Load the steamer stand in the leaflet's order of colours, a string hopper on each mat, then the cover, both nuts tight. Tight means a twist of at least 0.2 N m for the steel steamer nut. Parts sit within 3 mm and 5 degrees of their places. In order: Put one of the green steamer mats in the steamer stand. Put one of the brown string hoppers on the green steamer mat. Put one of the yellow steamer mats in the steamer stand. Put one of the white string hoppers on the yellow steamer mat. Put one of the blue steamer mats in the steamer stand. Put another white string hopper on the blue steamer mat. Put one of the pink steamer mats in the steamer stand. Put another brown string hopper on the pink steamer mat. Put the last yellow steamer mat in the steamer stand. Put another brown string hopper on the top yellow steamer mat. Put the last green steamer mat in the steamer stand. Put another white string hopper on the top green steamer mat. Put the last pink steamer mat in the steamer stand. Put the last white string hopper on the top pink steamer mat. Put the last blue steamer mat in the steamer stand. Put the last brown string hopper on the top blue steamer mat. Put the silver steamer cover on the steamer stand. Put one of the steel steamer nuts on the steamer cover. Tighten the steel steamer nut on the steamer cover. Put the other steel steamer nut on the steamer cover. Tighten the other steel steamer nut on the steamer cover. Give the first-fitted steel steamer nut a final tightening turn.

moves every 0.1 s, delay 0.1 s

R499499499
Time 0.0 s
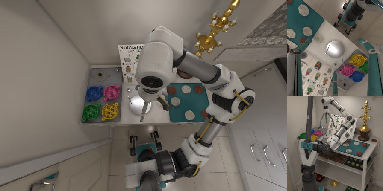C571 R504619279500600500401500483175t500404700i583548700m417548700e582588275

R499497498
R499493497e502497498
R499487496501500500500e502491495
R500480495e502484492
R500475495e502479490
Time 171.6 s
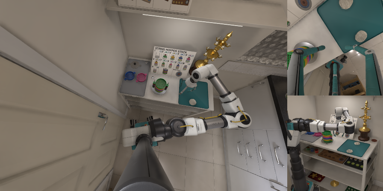C571 R593713334499600500528500404081t500453700i540523699m459523699e640652259

R555537472500517499500
R555536472500517500500
R554537473500517500500e495502454
R551537474500516499500e495503460
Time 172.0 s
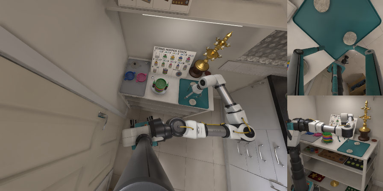C571 R611726326499600500509500400081t500453700i540523699m459523699e640653242

R543536478501514499500e494504471
R533535483501511499500e496502480
R521532489500507499500e498503490
R511526494
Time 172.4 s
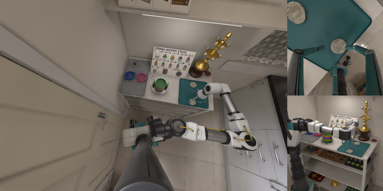C571 R626738319499600500493500400081t500453700i540523699m459523699e638653231

R504517497
hold
R499502499
R499500499
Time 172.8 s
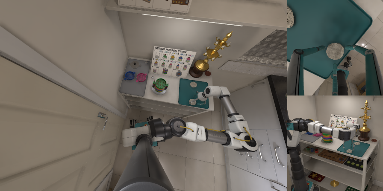C571 R629745317500600500490500401081t500453700i540523699m459523699e638654230

hold
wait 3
R498499501
hold
hold
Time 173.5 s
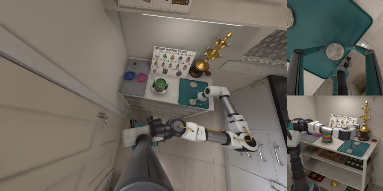C571 R629745317500600500490500401081t500453700i540523699m459523699e638653230

hold
hold
R499500499
R499502499
R499504499
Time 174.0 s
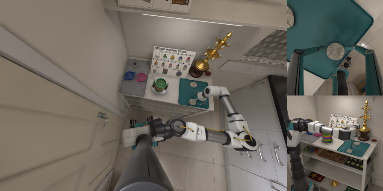C571 R629745318500600500490500401081t500453700i540523699m459523699e638653230

R499505499
R499505499
R499505499
R499505499
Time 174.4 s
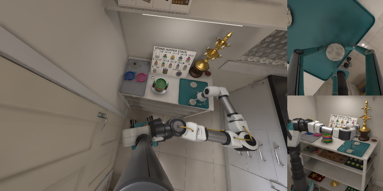C571 R629747317500600500490500401081t500453700i540523699m459523699e638653231

R499506500
R499505500
hold
hold
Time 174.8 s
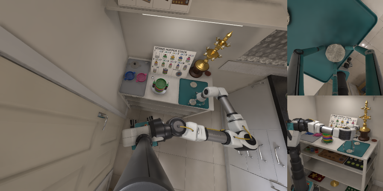C571 R629749317500600500490500401081t500453700i540523699m459523699e638653231

hold
Rt500505500i496498500m504498500
hold
Rt500505500i496498500m504498500
Rt500504500i496498500m504498500
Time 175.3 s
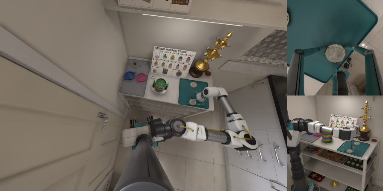C571 R629749317500600500490500401074t500457700i538522699m462522699e638653231

Rt500504499i495497499m505497499
Rt500507499i491495499m509495499
hold
Rt500506499
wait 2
R499491499
R498482500
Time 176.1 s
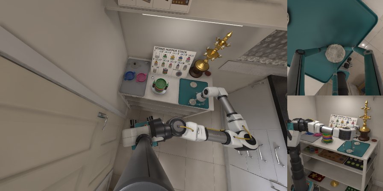C571 R629749317500600500490500401069t500460699i536521699m464521699e638653231

R491468503500498500500e500500499
R482458507500495500500e501501502
R469452513500491500500e502501512
R459452519500488500500
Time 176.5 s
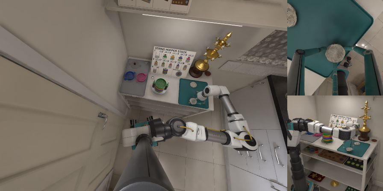C571 R627744318500600500491500400069t500460699i536521699m464521699e638654231

R452453522500486500500
R449453523500485500500
R448453523500484500500
R448453522499484500500
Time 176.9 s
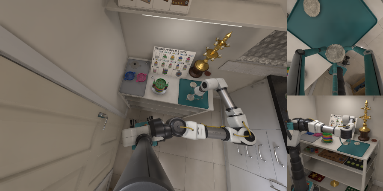C571 R615729324500600501504501400069t500461699i536521699m464521699e639654240

R448454523499484500500e502500550
R447455523499484501500
R446457524500484501500
R444460525500484500500
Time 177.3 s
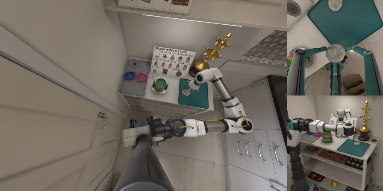C571 R596712333500600500524500403069t500461699i536521699m464521699e640652256

R441466526500483500500
R439472527500482500500
R437479527500481500500
R435485528500480500500
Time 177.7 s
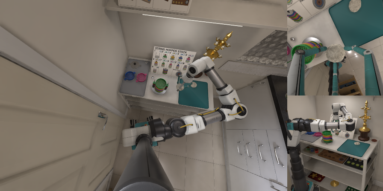C571 R578701341500600500542500409069t500461699i536521699m464521699e636650278

R434491528500480500500e470491561
R434495528500480501500e467492559
R437499527500481501500e466493553
R442502524501483501500e467496546
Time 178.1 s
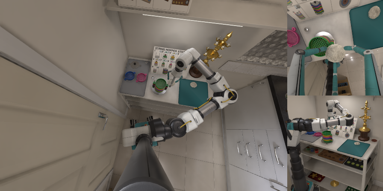C571 R558697350500600500561499421069t500461699i536521699m464521699e626647300

R456507518501487500500e475497532
R471511511501491500500e484501519
R485509505
Ri491496499m509496499
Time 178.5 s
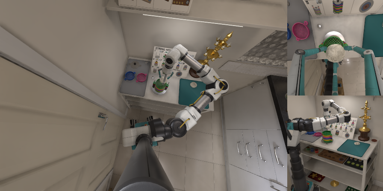C571 R544699357500600499572499431069t500461699i536521699m464521699e617645313

hold
hold
hold
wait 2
R500499498
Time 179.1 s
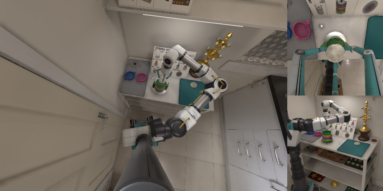C571 R541701358500600500574500433069t500461699i536521699m464521699e616646314

hold
hold
R499499498
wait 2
R498506499
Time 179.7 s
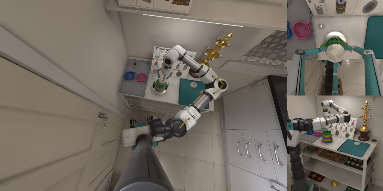C571 R541701358500600500574500433069t500461699i536521699m464521699e616646313

R498515499
R498528499
R498536498
R499535498
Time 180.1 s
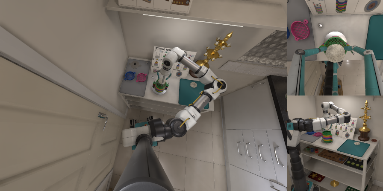C571 R541707358500600500574500433069t500461699i536521699m464521699e616647313

R499529498
R499521499
R499516499
hold
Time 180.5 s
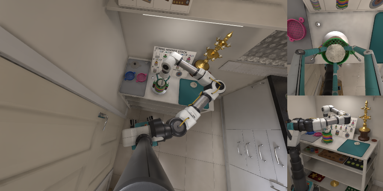C571 R541716358500600500574500433069t500461699i536521699m464521699e617651313

R499505498t500503500i493497499m507496499
Rt500501500i498499500m502499500
Rt500499500i501500500m499500500
Rt500499500i501501500m499501500
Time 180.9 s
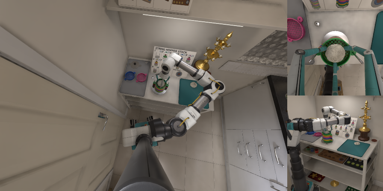C571 R541719358500600500574500433071t500460699i536522700m463521699e617652313

Rt500498500i502501500m499501500
R499498499t500498500i502501500m498501500
Rm498501500
hold
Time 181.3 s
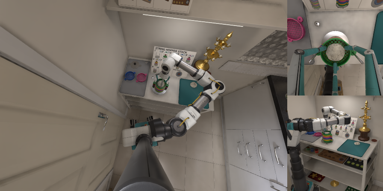C571 R541719358500600500574500433075t500458699i538523700m462522699e617652313

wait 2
R499491499
R499482499
R499470499t500498500i499500500m501500500
R499461499t500496500i501501500m499501500
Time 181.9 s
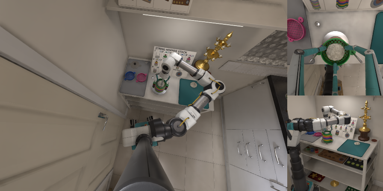C571 R541717358500600500574500433076t500457699i539523700m461523699e617651313

R496452501500498500500t500491500i506503500m494503500
R491449504500496500500t500487500i511506500m489506500e492482509
R481458510500491500500t500484500i514508500m486508500e483483516
R471471516500486500500t500486500i513507500m487507500
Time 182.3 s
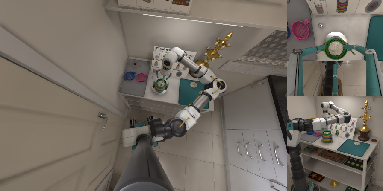C571 R540703358500600500575501434092t500447699i545526700m455526699e615647315

R461485523500481500500t500492500
R455493527500478499500
R452500530500476500500
R451506530501475500500
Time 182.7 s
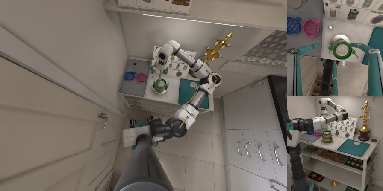C571 R530696365500600500586500449120t500434699i557533700m443533699e605643324

R451516530501475500500
R451525530501475500500
R453536529501476500500
R456544528501478500500
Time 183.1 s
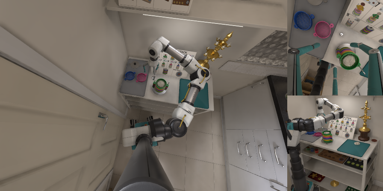C571 R514700375500600499597500475120t500434699i557533700m442533699e591644334

R460551525501480500500
R463555522501481501500
R465558521501482501500
R468558519501484501500
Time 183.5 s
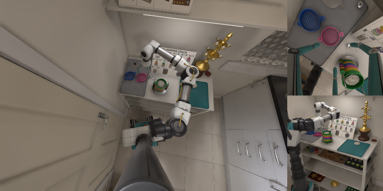C571 R501716384500600499600500499120t500434699i557533700m442533699e577651340

R474554515501487500500
R481547511501491500500
R488538506501494500500
R493530502
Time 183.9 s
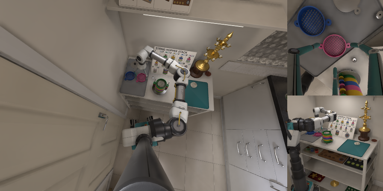C571 R493734390500600499599500515120t500434699i557533700m442533699e568659343

R497519500
hold
hold
hold
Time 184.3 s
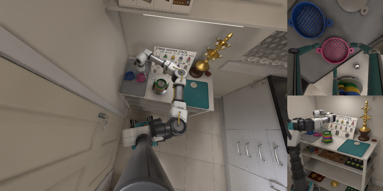C571 R491742391500600499598500517120t500434699i557533700m442533699e566663343

hold
R499499499
R499501499
R499503499
R499504499
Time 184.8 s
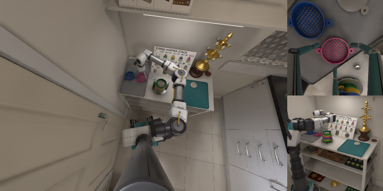C571 R491743391500600500599500517120t500434699i557533700m442533699e566663343

R499505499
R499505499
R499506499
R500506499
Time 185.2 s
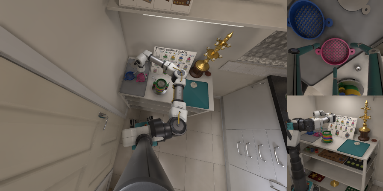C571 R491745391500600500599500517120t500434699i557533700m442533699e566664343

R500506499
R500506499
R499505499
R499504499
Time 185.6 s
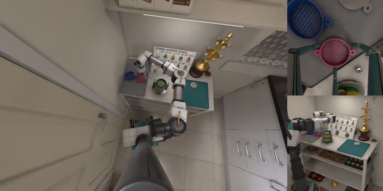C571 R491747391500600500599500517120t500434699i557533700m442533699e566665343

hold
hold
Rt500503500i498499500m503499500
Rt500509500i493496500m508496500
Rt500511500i490494500m510494500
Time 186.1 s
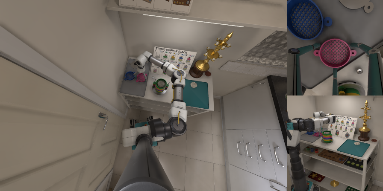C571 R491748391500600500599500517119t500434699i557533700m443533699e565666343

Rt500507500i491495500m509495500
Rt500515499i480489499m520488499
Rt500525498i468482496m533481496
Rt500526498i467481496m534480496
hold
Ri467481496
hold
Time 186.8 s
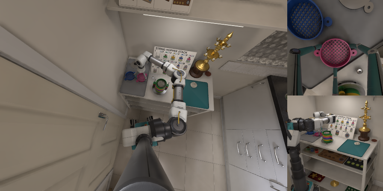C571 R491748391500600500599500517105t500443699i551530699m449530699e565666343

hold
R499491498
R499481498e502488501
R501466497
R504453496500502500500
R509443492500505500500
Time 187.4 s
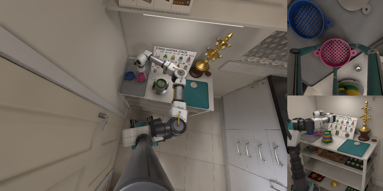C571 R491744391500600500598500517105t500443699i551530699m449530699e566663343

R515438489500508500500
R520436485500510500500
R522435483500512500500
R525437481500513500500
